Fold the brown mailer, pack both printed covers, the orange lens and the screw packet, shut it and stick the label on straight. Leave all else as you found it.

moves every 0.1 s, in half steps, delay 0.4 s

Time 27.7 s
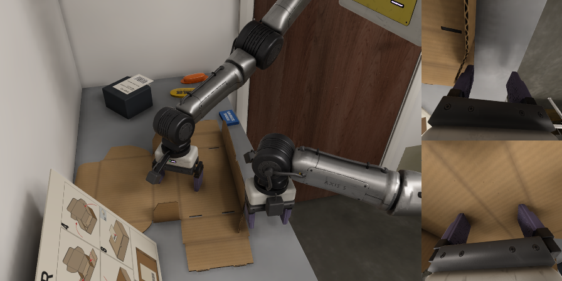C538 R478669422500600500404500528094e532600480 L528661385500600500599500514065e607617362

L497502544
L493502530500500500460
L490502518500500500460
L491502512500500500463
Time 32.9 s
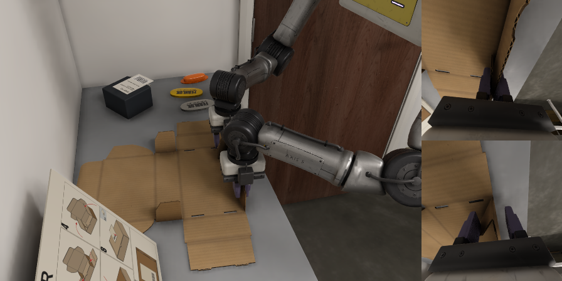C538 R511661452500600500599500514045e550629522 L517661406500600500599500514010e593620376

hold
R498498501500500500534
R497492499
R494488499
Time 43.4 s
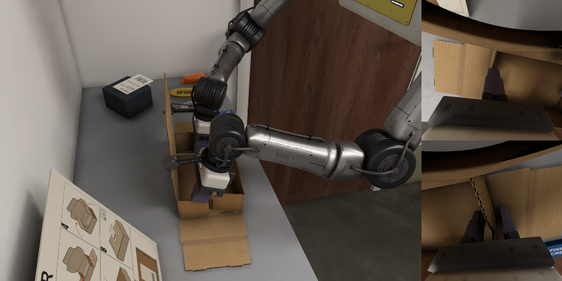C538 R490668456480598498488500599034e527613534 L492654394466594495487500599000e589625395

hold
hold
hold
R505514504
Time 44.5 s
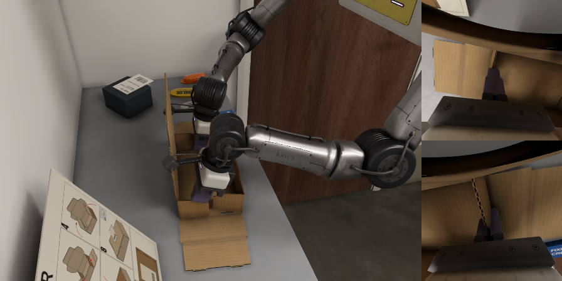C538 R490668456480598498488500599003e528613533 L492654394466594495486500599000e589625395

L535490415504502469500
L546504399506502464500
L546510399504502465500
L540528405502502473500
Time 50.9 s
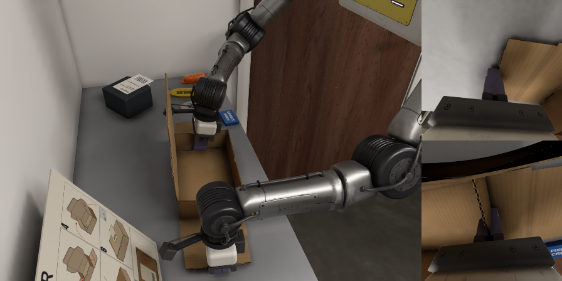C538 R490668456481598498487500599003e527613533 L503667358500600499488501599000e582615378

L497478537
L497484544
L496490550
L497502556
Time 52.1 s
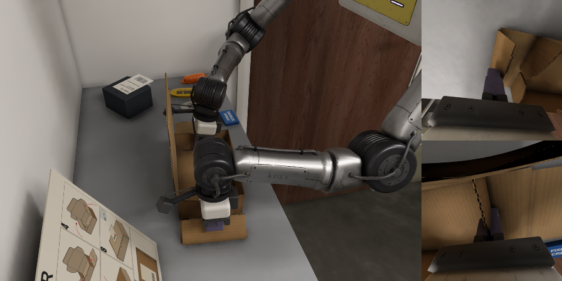C538 R490668456481598498487500599003e527613533 L501658376500600499489501599000e582618385

L506508499
L504486507
L502472511
L502470515500500500510
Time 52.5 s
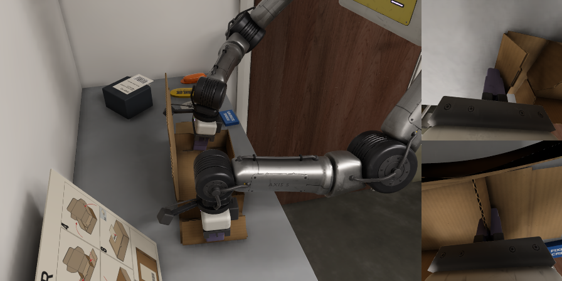C538 R490668456481598498487500599003e527613533 L501664374500600500489500599000e582618385

L500466523501500502506
L499464529501500502526
L499462529
L499462529502500499540
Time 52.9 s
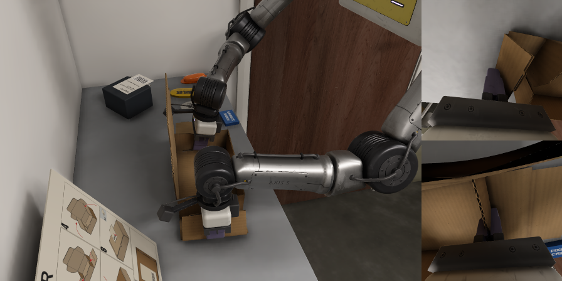C538 R490668456481598498487500599003e527613533 L501660375500600499489501599000e582618385

L499464533502500499540
L497472537500500500540
L497488542500500500540
L497506544500500500539
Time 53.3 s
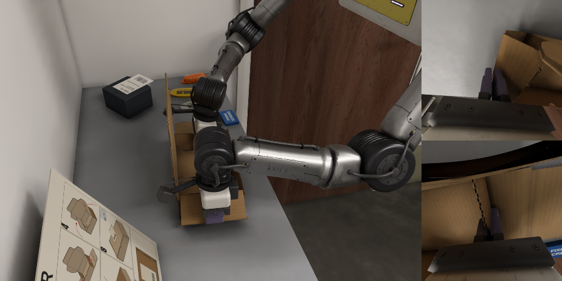C538 R490668456481598497487500599003e527613533 L501652380500600499488501599004e582619386

L499520543
L498528539500502500517
L501536528
L501544521500500500493
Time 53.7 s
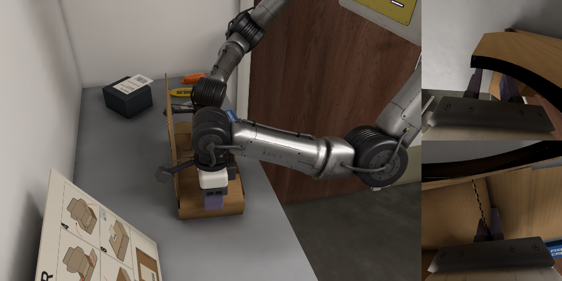C538 R490668456481598498487500599003e527613533 L500648388500600500488500599040e580619389

L504544510
L504540500500500500481
L504536491
L506530487
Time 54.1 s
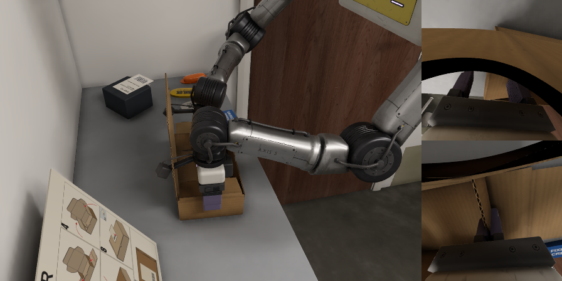C538 R490668456481598498487500599003e527613533 L499654395500600500489500599065e580620394

L505518490
hold
hold
L503502498500500500460
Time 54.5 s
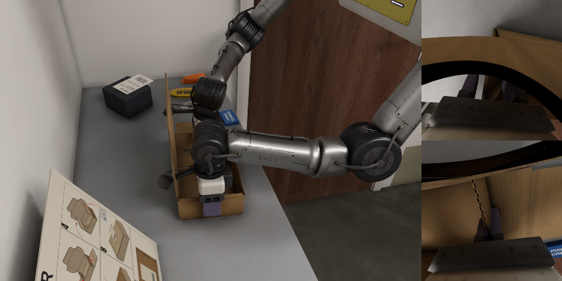C538 R490668456481598498487500599003e527613533 L499662395500600500489500599046e581621395

L503502498500500500460
L504500500499500498460
L503500501
R506520506 L502500496500500500462
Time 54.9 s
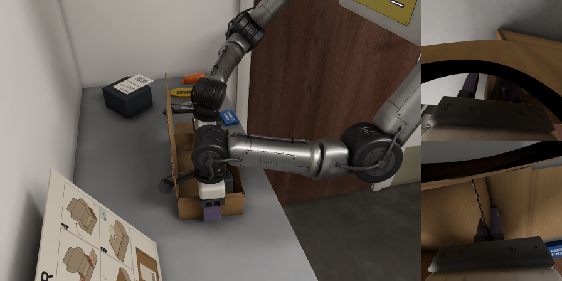C538 R490668456481598498487500599003e527613533 L499663395500600500489500599047e581621395

hold
L503498489497500499500
hold
hold
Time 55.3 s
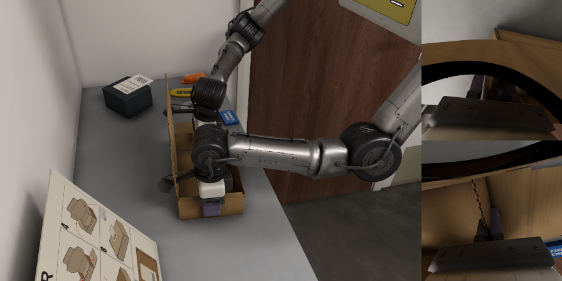C538 R490668456481598497487500599003e527614533 L499664396500600501489499599025e581621395

hold
hold
L503512501500500500508
L503522501
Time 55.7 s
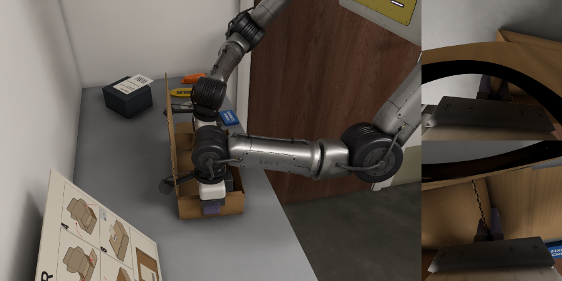C538 R490668456481598497487501599003e527614534 L499663394500600500488500599009e581621395

L504528502
L504538502
L506540501
R508520505501500502527 L507538503
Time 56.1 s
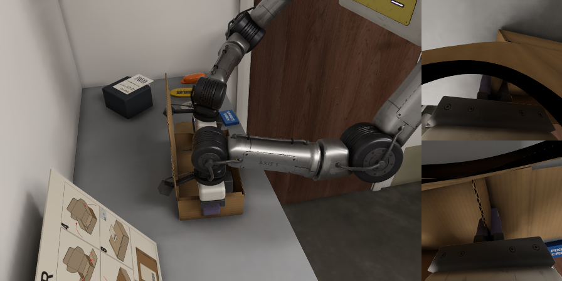C538 R490668456481598498488500599003e527613533 L499664394500600500488500599008e581621395

R508516505501500497500 L509534504
R510514505503500489500 L509536504
R512508504503500482500 L509536504
R514502503502502480500 L511534503499500498515
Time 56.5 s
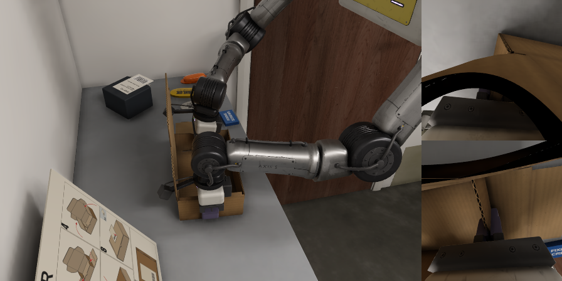C538 R490668456481598498488500599003e528613533 L498667394499600501488499599009e581621396

R513498499502502480500
R508494502501500483500
R504494502501500490500
hold
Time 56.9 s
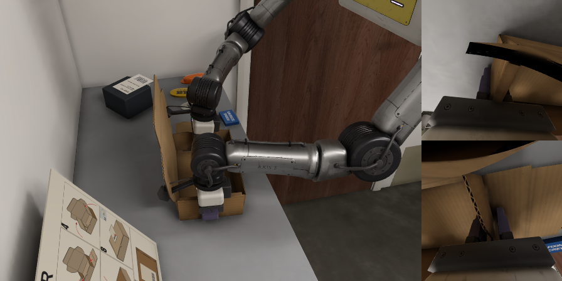C538 R491668457490600499488500599027e527613532 L498668394500600500489500599009e580621396

R504500502
hold
hold
hold
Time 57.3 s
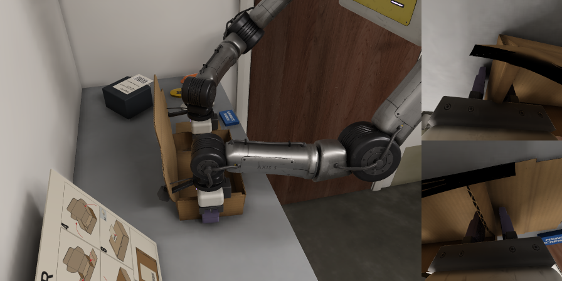C538 R492667456500600500489500599030e526613530 L498668394500600500489500599024e580621396

hold
hold
hold
R506504506
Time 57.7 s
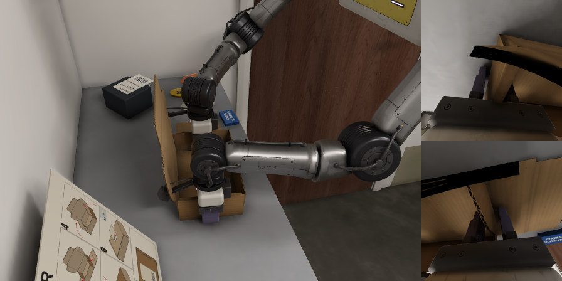C538 R492667456500600500489500599030e526612530 L498668394500600500489500599024e580621396

hold
hold
R504502502
hold
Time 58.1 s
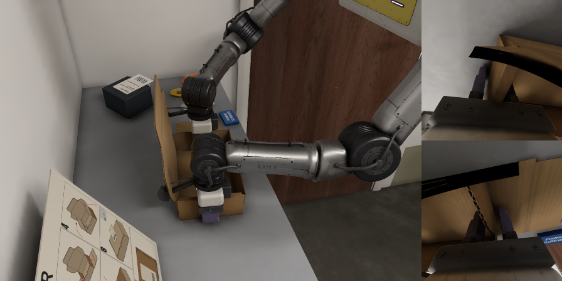C538 R492667456500600500489500599030e526612530 L498668394500600500489500599024e580621396

L509530504500500500476
R504486502 L509526504
R503466505 L509520504
R501444506 L509514504
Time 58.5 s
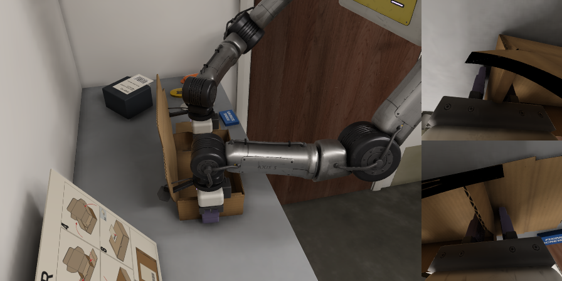C538 R493668457500600500489500599030e526613531 L498668394500600500489500599024e580621396

R504426507500500500470e478478514 L509508504
R503424520 L509506504
R498436539
R497460552
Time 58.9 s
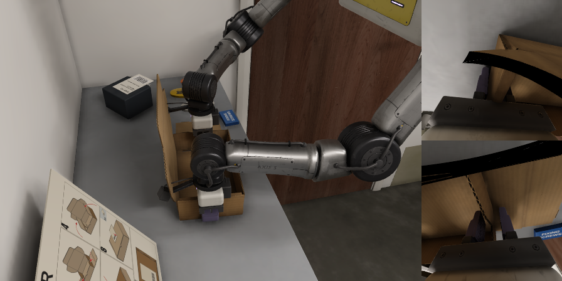C538 R493662457500600500489500599030e526612532 L498668394500600500489500599011e580621396

R495482553
R497496537502500499500
R501502516
hold
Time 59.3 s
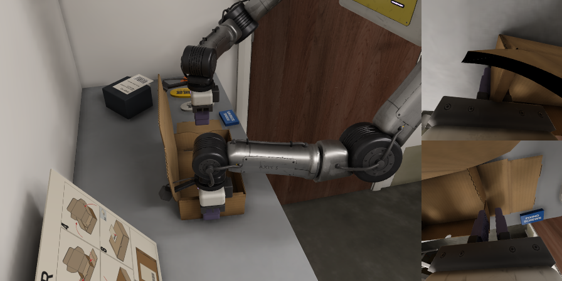C538 R493647463500600500489500599012e522608538 L499668394500600500488500599009e581621396

hold
hold
hold
R500500500
